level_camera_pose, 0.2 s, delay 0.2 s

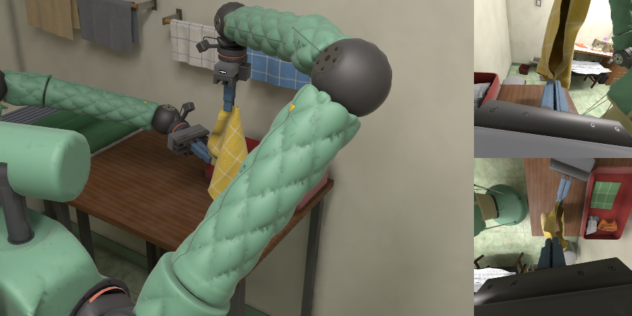R -11 533 1234, -4 100 1, 34 0 94, 2. L -64 712 1293, 64 20 -74, -76 0 -65, 2. Camera 903, 1 48 88, 100 -2 0
R497633558496600501534500594002 L484678573564520426424500435002

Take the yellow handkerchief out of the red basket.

R501637556489599504537500593003 L476670577565543437430500428003
